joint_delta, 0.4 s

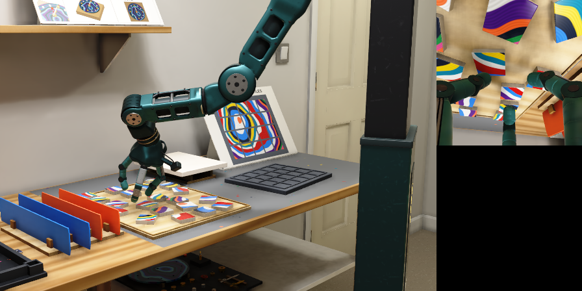R joints -18 24 58 -30 -98 -31, 525 63 61, 34 -3 -94, 55 82 17, 56, tips 0 -36 152, 31 18 152, -32 18 152. Torso joints 823. Base. Camera -217 1375 479, 35 -92 -19, -93 -36 0

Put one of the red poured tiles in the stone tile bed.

R516485544499483471500t500500500i500500500m500500500 B500500500
